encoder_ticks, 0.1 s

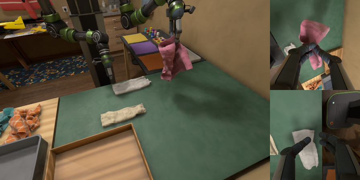R joints -46 -2 96 -30 -66 -130, 409 47 102, 0 0 -100, -100 -3 0, 21, tips 0 -20 145, 12 19 147, -12 19 147. L joints 25 14 115 32 -77 146, 601 376 357, 35 0 -94, 90 -27 34, 0, tips 0 5 146, 12 -6 148, -12 -6 148. Torso joints 752. Base. Camera 1090 9 600, -68 21 -70, 33 94 -4
1525,2024,3143,1711,1297,568,21,0,-20,145,12,19,147,-12,19,147,2329,2203,3359,2409,1175,3707,0,0,5,146,12,-6,148,-12,-6,148,752,0,0,2048

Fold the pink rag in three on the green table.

1525,2024,3143,1711,1297,568,21,0,-19,145,12,19,147,-12,19,147,2329,2202,3359,2409,1175,3707,0,0,-25,127,12,18,134,-12,18,134,752,0,0,2048
